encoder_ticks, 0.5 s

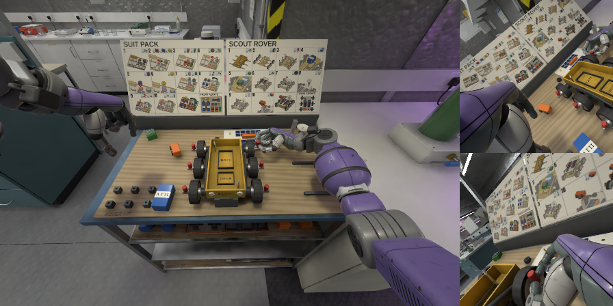R joints 65 18 -13 55 91 -69 -4, 617 -94 912, -24 89 -40, 97 26 0, 3, tips 18 33 106, 19 58 108, 7 44 64, -10 43 58. L joints 69 58 -17 129 67 -98 31, 450 240 1080, 0 0 -100, -97 26 0, 33, tips 15 -14 125, 15 -79 125, 6 -44 74, -10 -40 66. Torso joints 436. Base. Head 0 45. Camera 166 0 1322, 71 0 -70, 0 -100 0
2790,2258,1904,2671,3085,1266,2002,3,18,33,106,19,58,108,7,44,64,-10,43,58,2839,2704,1860,3514,2812,927,2403,33,15,-14,125,15,-79,125,6,-44,74,-10,-40,66,436,0,0,2048,2049,2556

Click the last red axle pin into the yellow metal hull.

2789,2258,1905,2672,3085,1265,2004,21,16,22,106,17,72,108,7,44,71,-10,41,63,2839,2704,1860,3514,2812,927,2403,33,15,-14,125,15,-79,125,6,-44,74,-10,-40,66,436,0,0,2048,2049,2556
